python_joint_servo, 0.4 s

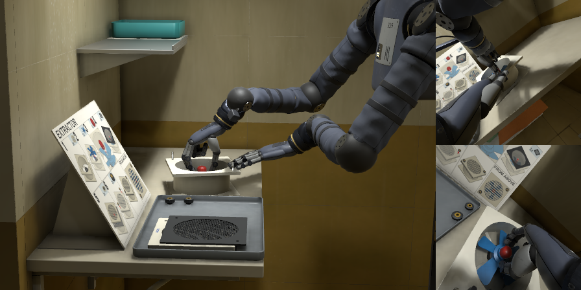R joints 28 33 -43 98 15 -72 49, 565 -199 61, 0 -1 -100, 99 -10 0, 38, tips 15 20 124, 24 73 125, 6 73 125, -10 40 64, -21 39 58. L joints 33 5 -89 97 -14 -73 80, 390 -156 37, 19 -17 -97, -93 30 -23, 30, tips 56 -104 74, 26 -143 97, 4 -153 102, -18 -145 97, -40 -123 85. Torso joints 779. Camera 710 1782 563, -9 -97 -21, -100 9 1
right.servo_j([0.486, 0.568, -0.747, 1.706, 0.256, -1.255, 0.848])
right.gripper.move(0.038)
right.move_thumb(0.015, 0.020, 0.124)
right.move_index(0.024, 0.073, 0.125)
right.move_middle(0.006, 0.073, 0.125)
right.move_ring(-0.010, 0.040, 0.064)
right.move_little(-0.021, 0.039, 0.058)
left.servo_j([0.583, 0.081, -1.547, 1.687, -0.243, -1.280, 1.392])
left.gripper.move(0.030)
left.move_thumb(0.056, -0.104, 0.074)
left.move_index(0.026, -0.143, 0.097)
left.move_middle(0.004, -0.153, 0.102)
left.move_ring(-0.018, -0.145, 0.097)
left.move_little(-0.040, -0.123, 0.085)
torso.move(0.779)

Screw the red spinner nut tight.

right.servo_j([0.624, 0.748, -0.882, 1.589, 0.914, -0.882, 0.023])
right.move_ring(-0.010, 0.040, 0.066)
left.servo_j([0.585, 0.080, -1.535, 1.667, -0.180, -1.271, 1.373])
left.gripper.move(0.015)
left.move_index(0.027, -0.143, 0.097)
left.move_middle(0.004, -0.139, 0.116)
left.move_ring(-0.018, -0.138, 0.104)
